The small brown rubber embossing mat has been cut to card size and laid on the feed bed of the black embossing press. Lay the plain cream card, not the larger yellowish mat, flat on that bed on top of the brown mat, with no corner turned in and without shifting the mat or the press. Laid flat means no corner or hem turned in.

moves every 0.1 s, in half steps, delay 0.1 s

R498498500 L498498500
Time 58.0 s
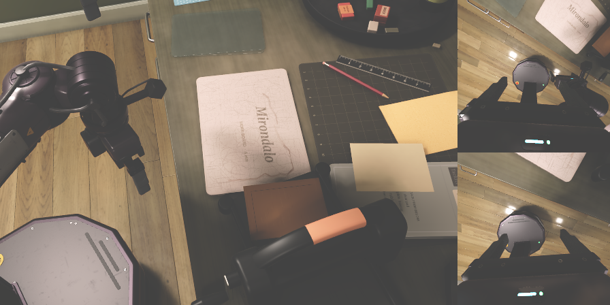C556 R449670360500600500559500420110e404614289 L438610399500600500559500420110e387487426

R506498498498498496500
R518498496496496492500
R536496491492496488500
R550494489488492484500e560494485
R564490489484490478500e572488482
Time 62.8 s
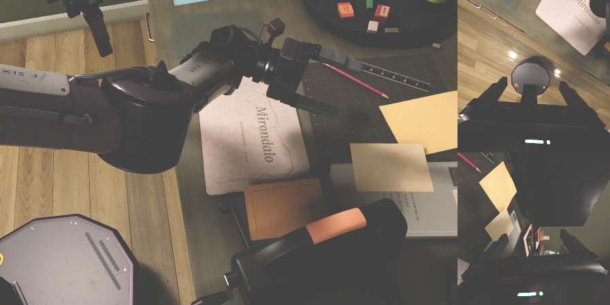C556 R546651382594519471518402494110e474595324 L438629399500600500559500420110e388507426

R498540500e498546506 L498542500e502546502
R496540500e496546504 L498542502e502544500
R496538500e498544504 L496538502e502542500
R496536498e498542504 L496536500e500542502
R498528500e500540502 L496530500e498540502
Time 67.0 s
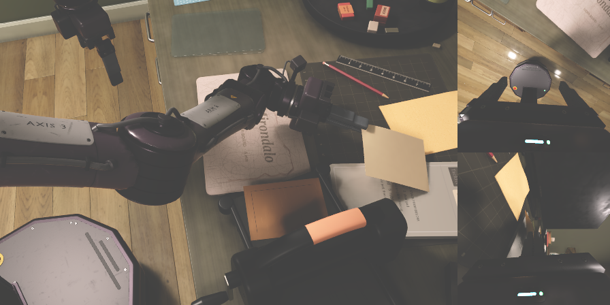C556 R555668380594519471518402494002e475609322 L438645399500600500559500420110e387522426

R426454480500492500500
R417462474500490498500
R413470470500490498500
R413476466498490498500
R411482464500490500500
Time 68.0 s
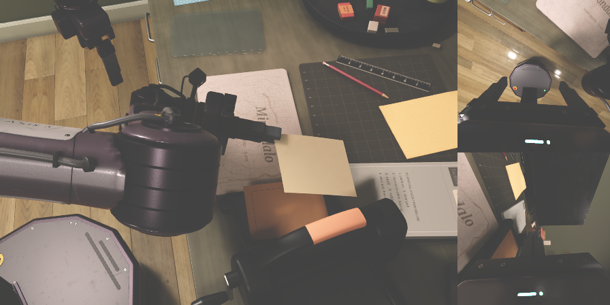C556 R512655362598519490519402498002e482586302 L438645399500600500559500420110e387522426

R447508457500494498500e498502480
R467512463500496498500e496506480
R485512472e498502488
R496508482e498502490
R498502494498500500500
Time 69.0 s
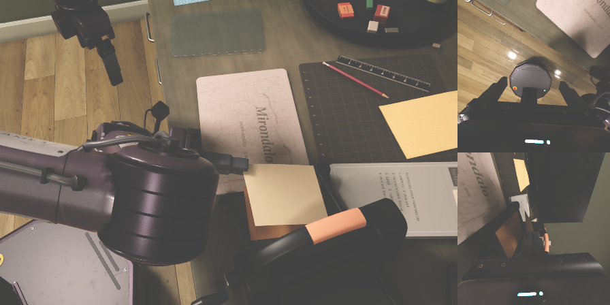C556 R502660352598518495518402499002e482589299 L438644399500600500559500420110e387522426

R498546502e496532514
R496542500e496528518
R494536500e496524518
R494528500
R494520500
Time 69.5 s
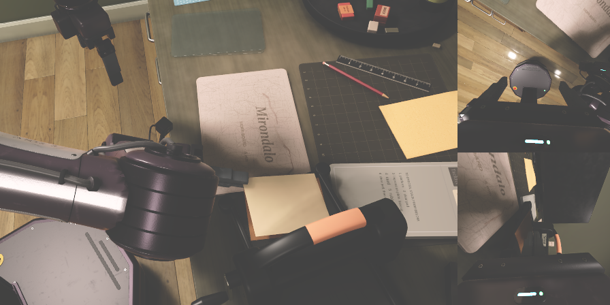C556 R502672352598519496519402499002e481596303 L438644399500600500559500420110e387522426

R496510500
hold
hold
hold
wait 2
R500498502
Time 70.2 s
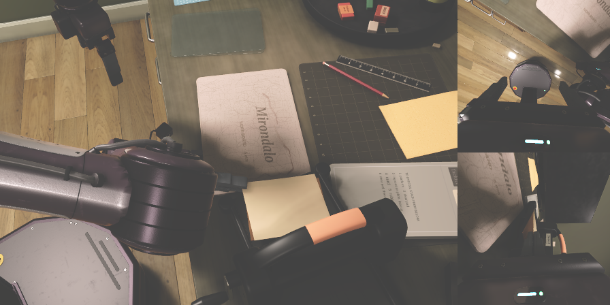C556 R502674352598519496519402499002e480597304 L438645399500600500559500420110e387522426

hold
hold
hold
R498498500500500500514
hold
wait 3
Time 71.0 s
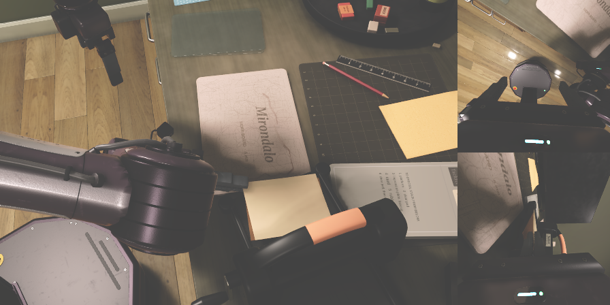C556 R502674352598519496519402499015e480597304 L438645399500600500559500420110e387522426

hold
R490498502
R476496507
R460492513500498500500
R446486519500496502500
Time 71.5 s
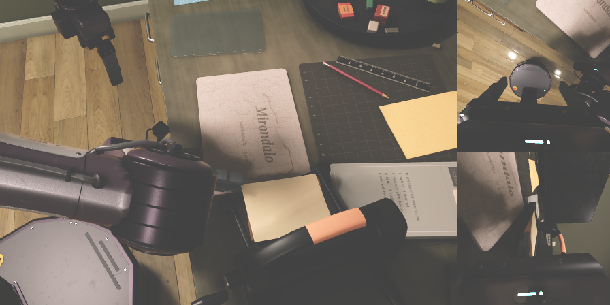C556 R498673354598520496520402499016e480599305 L438645399500600500559500420110e387522426

R444476521500490508534
R454460521500480516500
R470446515500478516540
R482440510500484512540e503460454
R488446506498490508540e495476448
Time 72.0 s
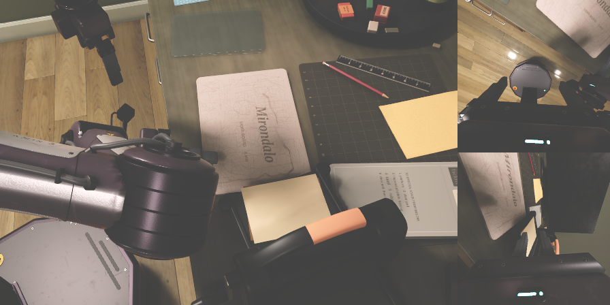C556 R488662358595531510531405503040e481591298 L438644399500600500559500420110e387522426

R494458502498494504540
R498472500500498500540
R498488502500500498540
R498496502500500498527
hold
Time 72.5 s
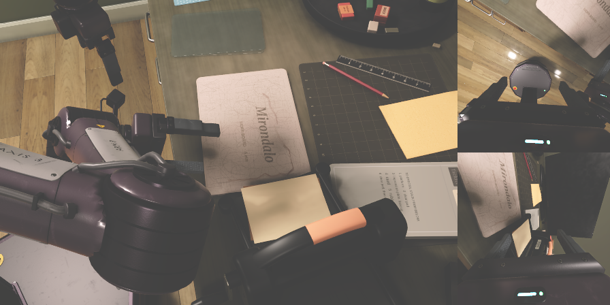C556 R487656359594533513532405504110e480589293 L438645399500600500559500420110e387522426

hold
hold
hold
hold
hold
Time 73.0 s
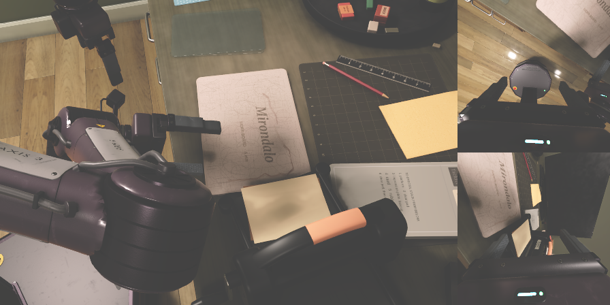C556 R487656359594532513532405504110e480589293 L438644399500600500559500420110e387522426

hold
hold
hold
hold
hold
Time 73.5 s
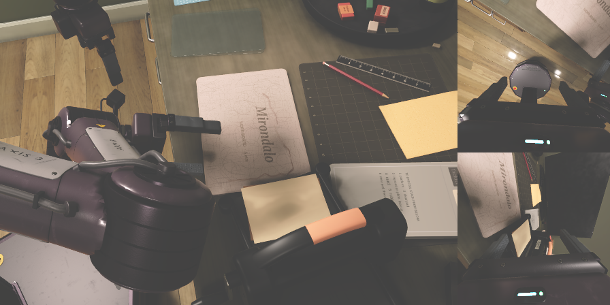C556 R487656359594532513532405504110e480589293 L438645399500600500559500420110e387522426

done
